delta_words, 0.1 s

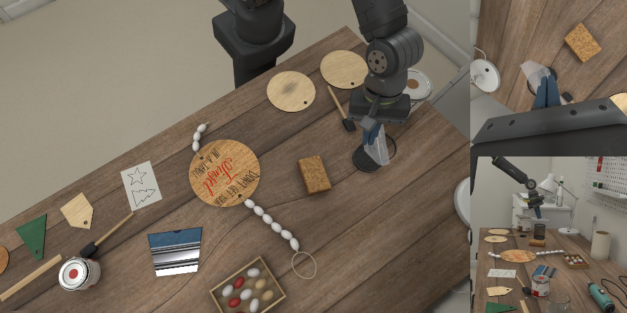R 281 644 293, 10 95 -30, -96 18 23, 2. Camera 811, -4 93 37, 100 5 0

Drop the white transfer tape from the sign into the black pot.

R right 39 down 6 away 5 tipnear 1 ccw 4 tipright 2 open 3
